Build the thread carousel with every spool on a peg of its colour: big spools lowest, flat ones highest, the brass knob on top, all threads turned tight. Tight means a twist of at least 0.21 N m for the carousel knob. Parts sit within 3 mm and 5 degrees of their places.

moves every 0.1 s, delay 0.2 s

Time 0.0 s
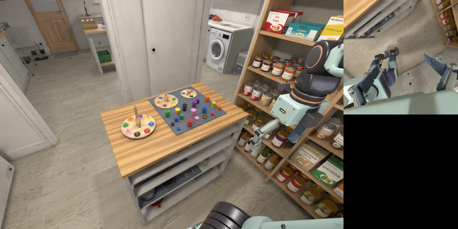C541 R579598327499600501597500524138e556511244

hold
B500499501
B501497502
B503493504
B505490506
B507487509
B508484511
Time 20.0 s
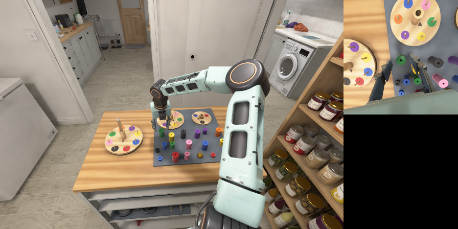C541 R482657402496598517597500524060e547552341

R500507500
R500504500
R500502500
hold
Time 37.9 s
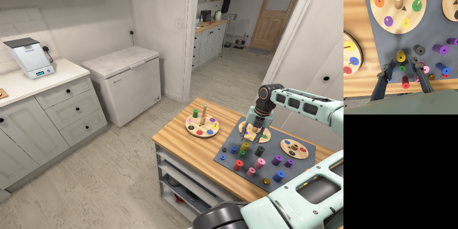C541 R596651377500600500588500453048e602558292

R501507500
R501514500
R500521500
R500523500
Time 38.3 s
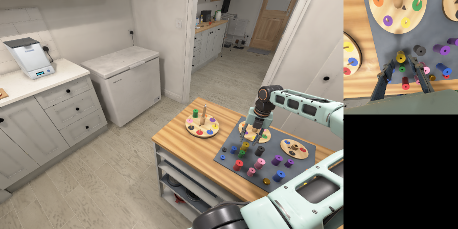C541 R597654377500600500588500453048e603560293

R500517500
R500510500500500500480
R499505500
R500502500
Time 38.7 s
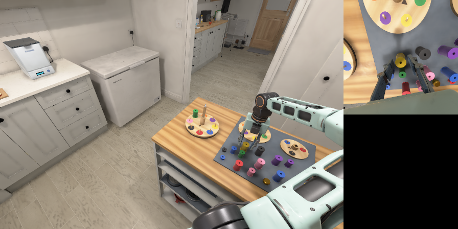C541 R596662377500600500588500453048e603563295

R500501500
hold
hold
R500501500500500500495
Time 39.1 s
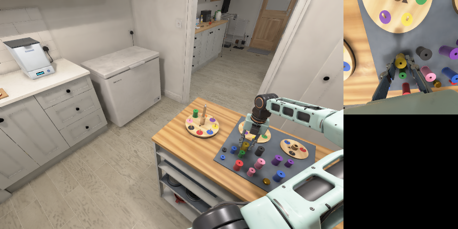C541 R596662377500600500588500453032e604564295

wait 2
R500493500
R499485502
R494480509
R486480518
R478483529500500500500
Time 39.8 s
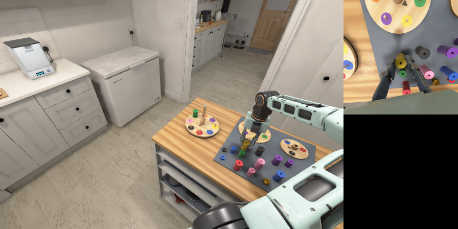C541 R594656380500600500588500453032e602561295

R472488536
R469491540
R468493541
R467493541
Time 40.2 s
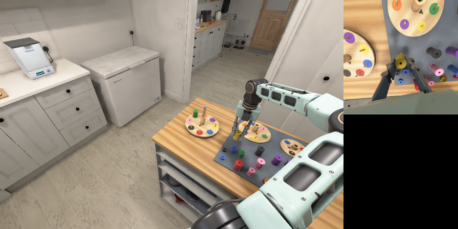C541 R584651393500600499588500453032e595561309

R469493540
R470494538
R474497534
R482500523
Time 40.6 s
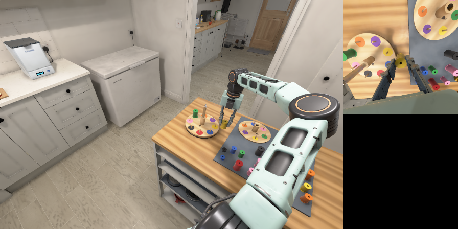C541 R570648411500600499588500453032e584565325

R491503511
R498502504
hold
hold
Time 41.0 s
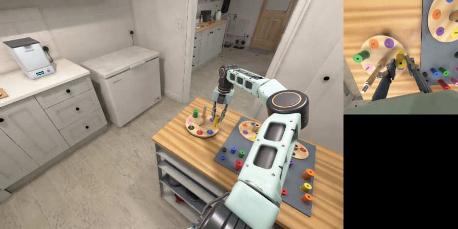C541 R565649417500600500588500453032e578567331

hold
R500505501
R501511501
R501517501
R500520501
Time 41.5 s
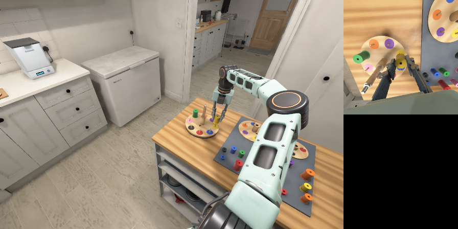C541 R565650418500600500588500453032e578569332

R499518500
R499513500
R500507500
hold
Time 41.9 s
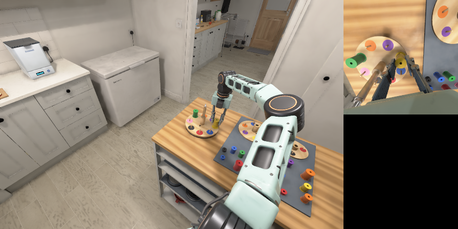C541 R565658418500600500588500453032e578572333

hold
R500500500500500500516
hold
hold
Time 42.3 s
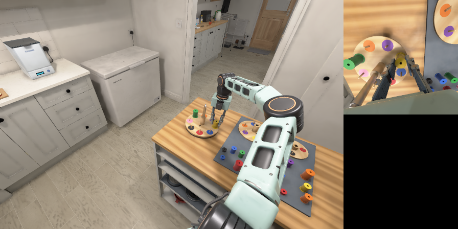C541 R565659418500600500588500453033e579573333

hold
R501496500
R500490500
R501483497
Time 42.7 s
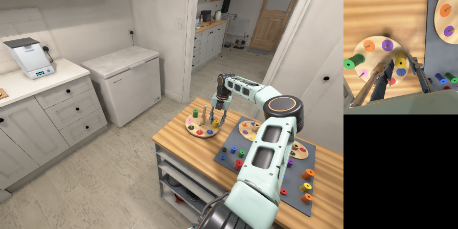C541 R565659418500600500588500453048e579572333

R502477491
R503479480
R506486467
R508494458
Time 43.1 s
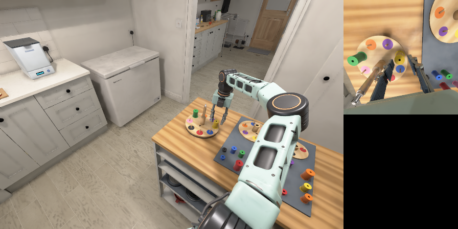C541 R566651415500600500588500453048e581566328

R509498454
R508501452
R508503451
R509503450
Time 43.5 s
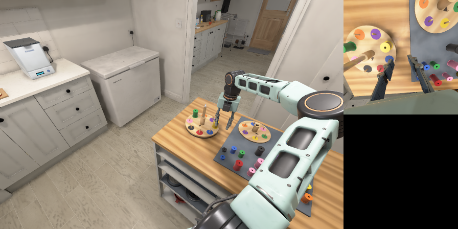C541 R569648397501600501588500453048e591557311

R509503452
R509503452
R509503451
R508502453
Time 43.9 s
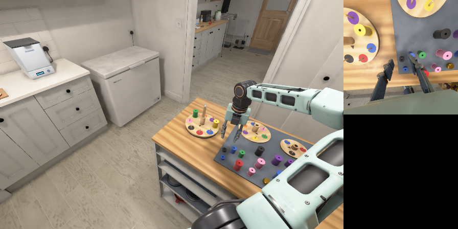C541 R573650375501600501588500453048e597549293

R508503454
R507503462499500501500
R504501475
R502501486
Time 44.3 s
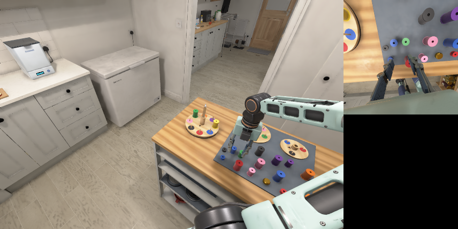C541 R577651355501600501588500453048e599544276

hold
hold
hold
hold
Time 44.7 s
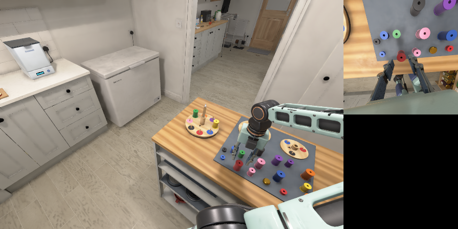C541 R577651349500600500588500453048e599543273

R501505500
R502510500
R501518500e506511505
R501523500e508514507
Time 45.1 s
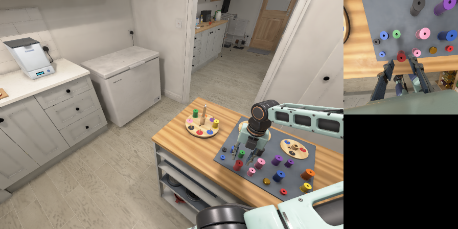C541 R578653349500600500588500453048e599544274

R500520499
R500513500500500500480
R500508500
hold
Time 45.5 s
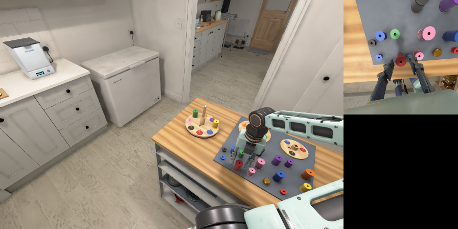C541 R578661349500600500588500453048e602549276

R500501500
hold
hold
R500500500500500500494
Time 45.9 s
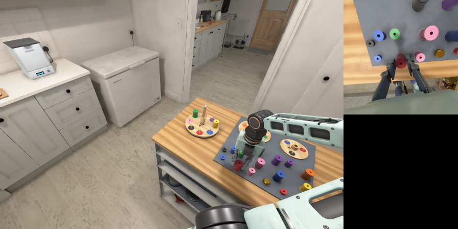C541 R578663349500600500588500453032e602549277

hold
hold
R500494500
R498488503
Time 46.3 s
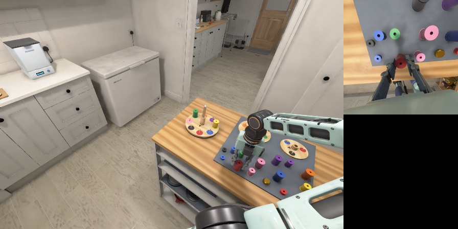C541 R578663349500600500588500453032e602549277

R491485513
R483485526
R476488536
R471490542
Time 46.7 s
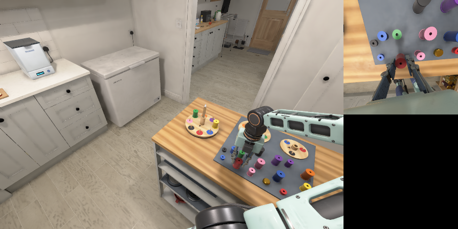C541 R575657353500600500588500453032e600547281

R469491544501500500500
R469491545
R469491545e484510542
R469492545e482511541
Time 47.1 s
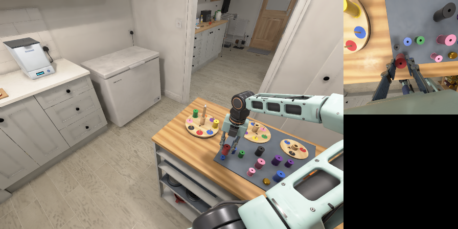C541 R563653372500600499588500453032e594549300

R469492545e478511541
R470492544e475510539
R471493542e474511536
R474494538e475511532
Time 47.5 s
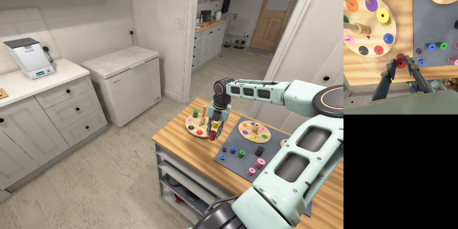C541 R549649391500600499588500453032e584554318

R482499526
R491503513
R498503504
hold
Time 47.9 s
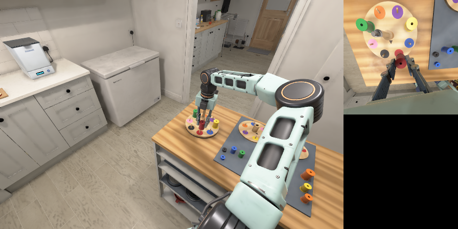C541 R539648405500600499588500453032e576558328

hold
hold
R500505499
R501511499
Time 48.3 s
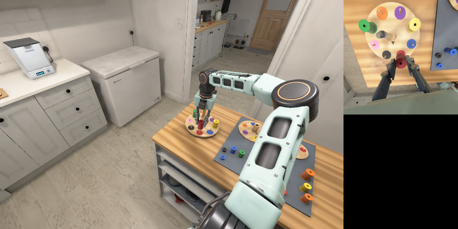C541 R539648406500600500588500453032e576558328

R501517499
R500520499
R499519500
R499515500
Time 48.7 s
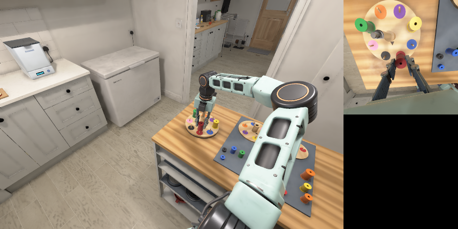C541 R539654405500600500588500453032e577561329

R500508500
hold
hold
hold
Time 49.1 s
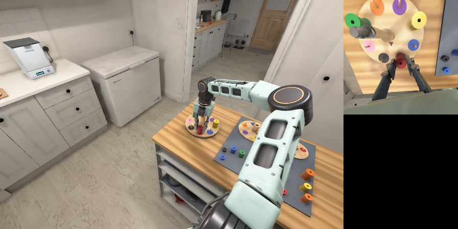C541 R539659405500600500588500453032e577563330

R500500500500500500516
hold
hold
hold
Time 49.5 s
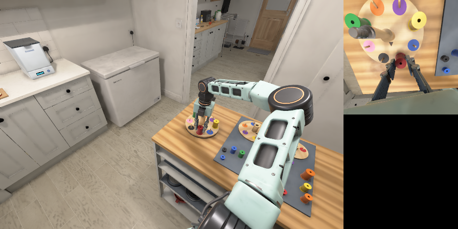C541 R539659405500600500588500453045e577563330

R500496500
R500489500
R502479499
R505471498
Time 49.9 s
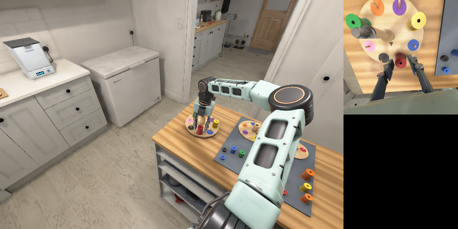C541 R539657405500600500588500453048e577562330

R515472493
R528480487
R538491482
R543499479
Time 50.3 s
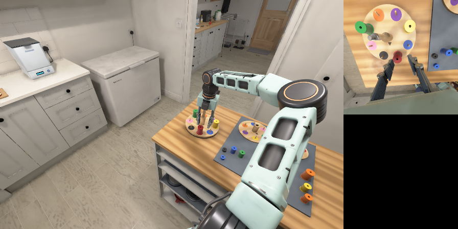C541 R546646402500600500588500453048e581555323

R546503477
R546504478
R545504478
R545505478e519504474
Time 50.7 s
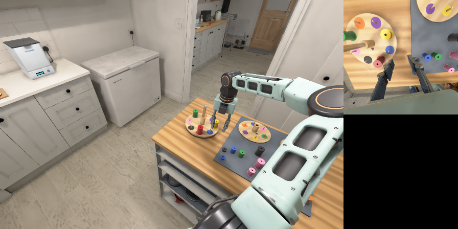C541 R566646392499600501588501453048e590554311

R546505478
R547505478
R546505478
R546505478
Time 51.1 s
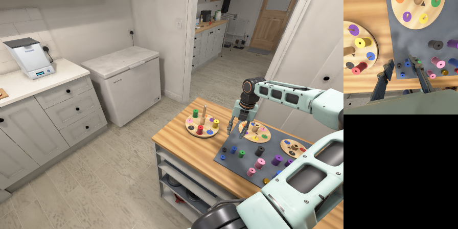C541 R586648383499600501588501453048e598555298

R546505478
R544504478499500499500
R537504482
R526503488
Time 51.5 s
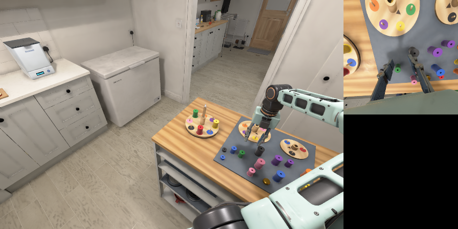C541 R606650373500600500588500453048e603557288

R514502494
R505500498
hold
hold
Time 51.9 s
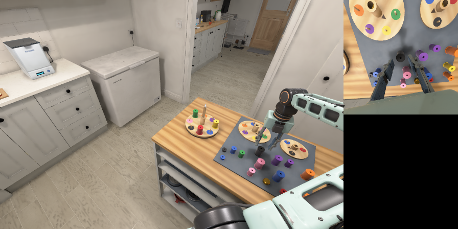C541 R614651370500600500588500453048e604558285

hold
R499505501
R499511501
R499519501
R499523501
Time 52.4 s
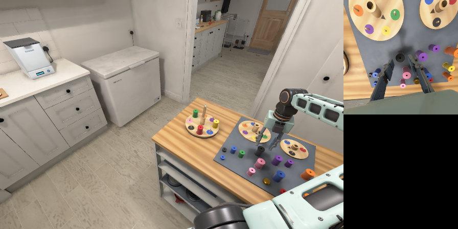C541 R614653370500600500588500453048e605559286

R499520500
R500513500500500500480
R500507500
R500504500
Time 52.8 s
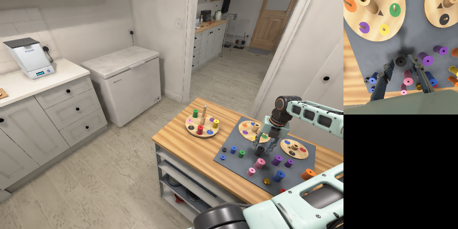C541 R613661370500600500588500453048e606563287

hold
hold
hold
R500501500500500500494
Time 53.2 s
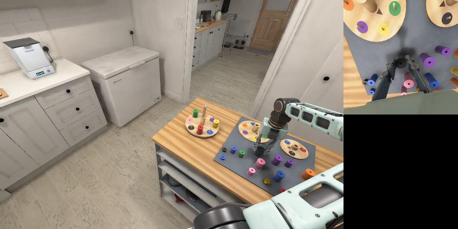C541 R613662370500600500588500453032e606564288

hold
hold
R500493500
R498485501
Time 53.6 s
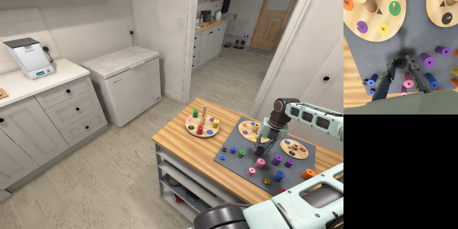C541 R613662370500600500588500453032e606564288

R490480506
R479480511500499500500
R467483518500498500500e493493514
R459487522500497500500
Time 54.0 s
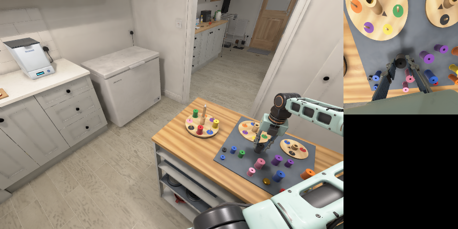C541 R609655373500600500588500453032e604559289

R455491525500495500500
R453492526500494501500
R453492525500494501500
R453492525500494500500
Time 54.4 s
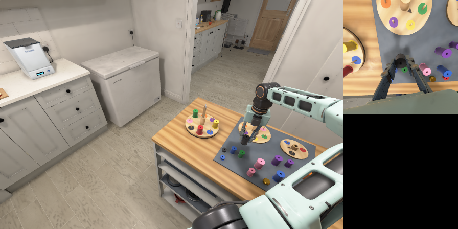C541 R589650383500600500591500460032e599557299

R453492525501493500500
R453492526501493500500
R453492526500493501500
R454493525500493501500
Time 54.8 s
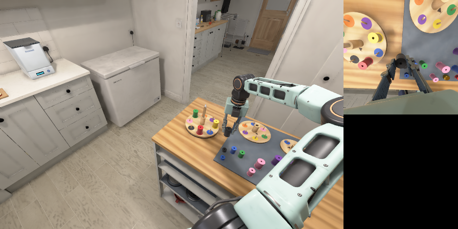C541 R566646396500600500595500470032e591556312

R453493525500493500500
R452492525501493500500
R452493525501494500500
R454495525501495500500
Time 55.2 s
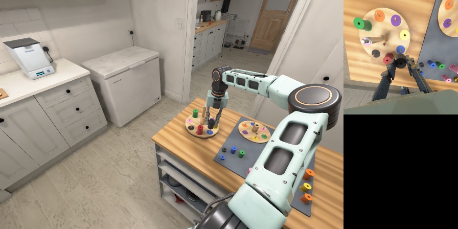C541 R547643405500600500598500479032e580558325

R458502523500496500500
R466509518
R481514510501499500500
R494514504
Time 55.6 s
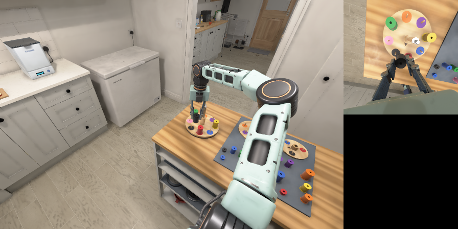C541 R529644415500600499599500485032e567562337

R500510500
hold
R500500500
hold
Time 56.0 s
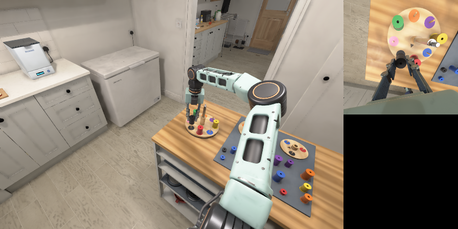C541 R527648416500600500599500485032e566564338

hold
R500505500
R500511499
R500517500
R500520500
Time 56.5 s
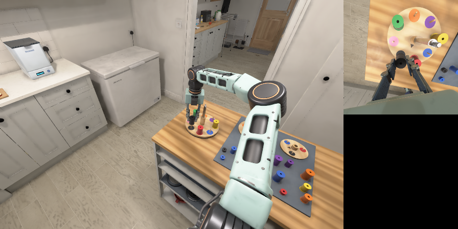C541 R527651416500600500599500485032e566565338

R500519500
R500515500
R500508499
hold
